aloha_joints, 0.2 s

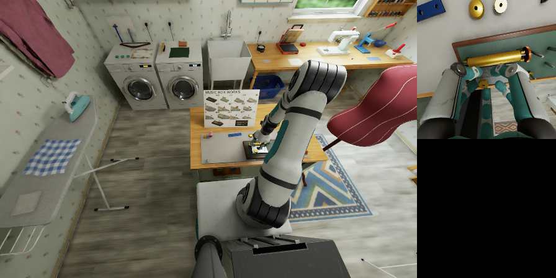R joints 27 42 115 0 23 128, 461 -200 104, 0 0 -100, -91 -42 0, 37, tips 0 -27 146, 25 -8 146, 15 21 146, -16 21 147, -25 -8 146. Torso joints 889. Base. Camera 3 194 941, 53 -5 -84, -9 -100 1
[0.476, 0.741, 2.012, 0.001, 0.395, 2.227, 0.23, 0.000, -0.027, 0.146, 0.025, -0.008, 0.146, 0.015, 0.021, 0.146, -0.016, 0.021, 0.147, -0.025, -0.008, 0.146, 0.889, 0.000, 0.000, 0.000]

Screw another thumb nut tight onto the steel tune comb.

[0.474, 0.765, 1.949, 0.003, 0.430, 1.782, 0.23, 0.000, -0.026, 0.146, 0.025, -0.008, 0.146, 0.015, 0.021, 0.146, -0.016, 0.021, 0.147, -0.025, -0.008, 0.146, 0.889, 0.000, 0.000, 0.000]
